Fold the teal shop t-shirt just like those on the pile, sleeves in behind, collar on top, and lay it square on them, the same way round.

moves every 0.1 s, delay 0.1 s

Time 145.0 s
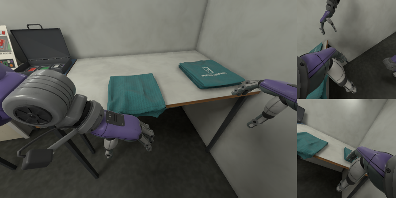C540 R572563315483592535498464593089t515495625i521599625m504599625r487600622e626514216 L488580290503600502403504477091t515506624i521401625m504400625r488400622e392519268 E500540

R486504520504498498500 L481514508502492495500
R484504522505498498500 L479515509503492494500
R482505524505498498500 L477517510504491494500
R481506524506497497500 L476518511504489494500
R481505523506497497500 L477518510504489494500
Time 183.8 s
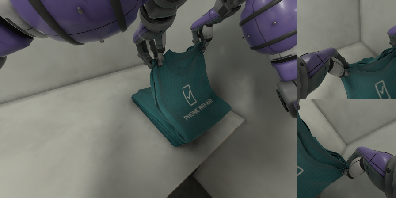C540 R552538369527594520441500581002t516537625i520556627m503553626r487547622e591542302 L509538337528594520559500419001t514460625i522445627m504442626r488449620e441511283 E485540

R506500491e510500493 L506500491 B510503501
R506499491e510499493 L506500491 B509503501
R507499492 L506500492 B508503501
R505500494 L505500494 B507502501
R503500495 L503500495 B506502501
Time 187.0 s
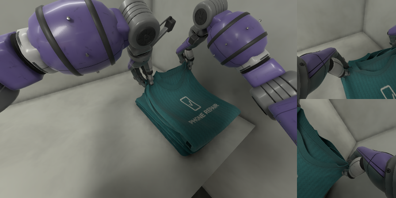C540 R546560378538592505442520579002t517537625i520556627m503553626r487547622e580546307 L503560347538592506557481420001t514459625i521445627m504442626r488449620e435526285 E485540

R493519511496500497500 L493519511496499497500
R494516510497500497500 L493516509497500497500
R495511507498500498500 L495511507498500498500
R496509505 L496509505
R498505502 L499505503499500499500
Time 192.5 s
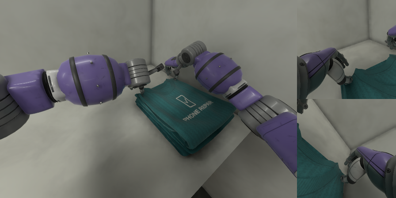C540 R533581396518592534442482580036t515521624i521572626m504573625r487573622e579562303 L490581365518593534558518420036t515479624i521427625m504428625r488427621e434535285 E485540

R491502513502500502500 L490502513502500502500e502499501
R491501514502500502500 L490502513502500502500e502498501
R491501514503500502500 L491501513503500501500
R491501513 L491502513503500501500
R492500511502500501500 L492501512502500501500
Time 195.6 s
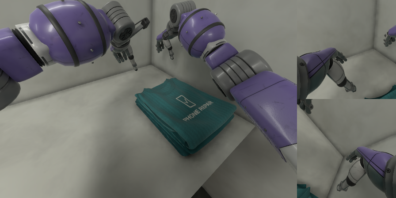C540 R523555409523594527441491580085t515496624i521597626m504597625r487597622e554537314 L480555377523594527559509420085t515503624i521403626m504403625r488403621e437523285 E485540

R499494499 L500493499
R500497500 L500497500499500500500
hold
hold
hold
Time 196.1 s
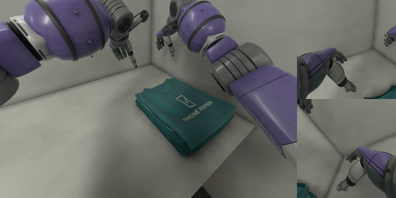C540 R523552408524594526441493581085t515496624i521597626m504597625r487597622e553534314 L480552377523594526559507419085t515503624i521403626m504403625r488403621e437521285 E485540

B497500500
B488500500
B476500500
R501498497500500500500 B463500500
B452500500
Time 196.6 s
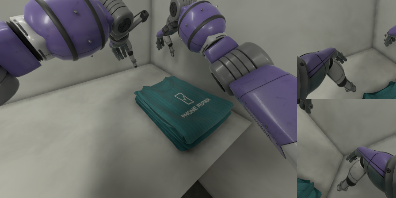C540 R523552408524594526441493581085t515496624i521597626m504597625r487597622e553534315 L480552377523594525559507419085t515503624i521403626m504403625r488403621e437521286 E485540

B442500500
R500499499 B436500500
B434500501
B434500501
B436500500
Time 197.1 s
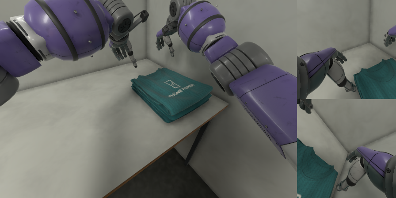C540 R523552408524594526441493581085t515496624i521597626m504597625r487597622e552533317 L480552377523594526559507419085t515503624i521403626m504403625r488403621e437521288 E485540

B442500500
B448500500
B458500500
B469500500
B483500500
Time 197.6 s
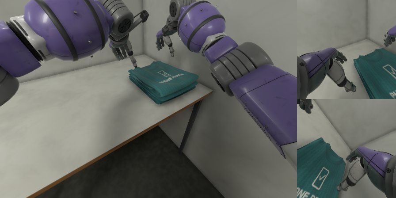C540 R523551409524594526441493581085t515496624i521597626m504597625r487597622e552534316 L480551377523594526559508419085t515503624i521403626m504403625r488403621e437521287 E485540

hold
hold
hold
hold
hold
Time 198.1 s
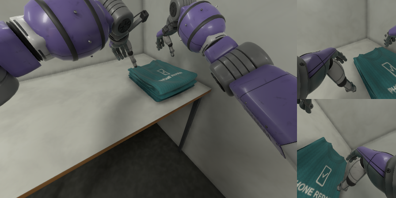C540 R523552408524594525441493581085t515496624i521597626m504597625r487597622e553533313 L480552377523594526559507419085t515503624i521403626m504403625r488403621e438521284 E485540

hold
hold
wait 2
B498500503
B491500515
B481499532
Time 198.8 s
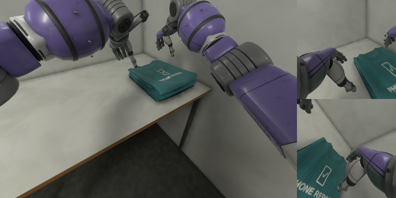C540 R523552408524594526441493581085t515496624i521597626m504597625r487597622e553533314 L480552377523594526559507419085t515503624i521403626m504403625r488403621e437521285 E485540

B471499550
B463498562
B459498568
B458497569
B463498562
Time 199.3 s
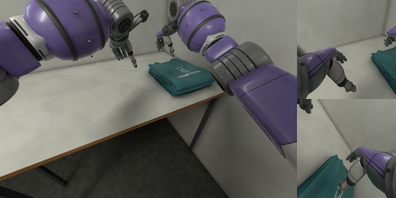C540 R523552408524594525441493581085t515496624i521597626m504597625r487597622e553533314 L480552377523594526559507419085t515503624i521403626m504403625r488403621e438521284 E485540

B469498553
B477499540
B488500520
hold
hold
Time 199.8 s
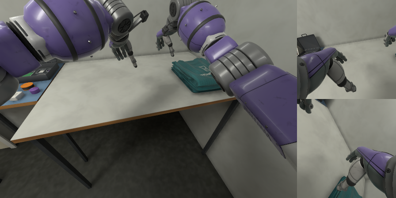C540 R523551409524594526441493581085t515496624i521597626m504597625r487597622e553534314 L480551377524594526559508419085t515503624i521403626m504403625r488403621e437521285 E485540

hold
hold
hold
hold
hold
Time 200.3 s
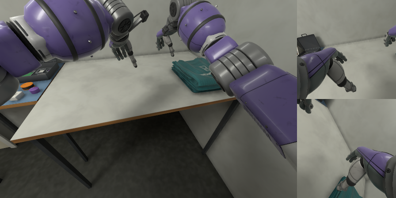C540 R523552409524594526441493581085t515496624i521597626m504597625r487597622e553533314 L480552377523594526559507419085t515503624i521403626m504403625r488403621e437521285 E485540

hold
hold
hold
hold
hold
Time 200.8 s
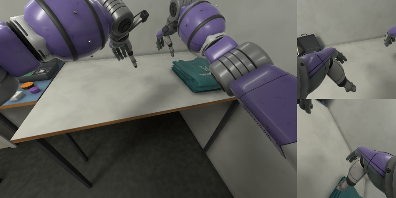C540 R523552409524594526441493581085t515496624i521597626m504597625r487597622e553533314 L480552377523594526559507419085t515503624i521403626m504403625r488403621e437521285 E485540

hold
hold
hold
hold
hold
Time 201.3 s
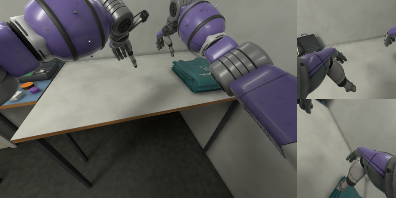C540 R523552409524594526441493581085t515496624i521597626m504597625r487597622e553533314 L480552377523594526559507419085t515503624i521403626m504403625r488403621e437521285 E485540

done
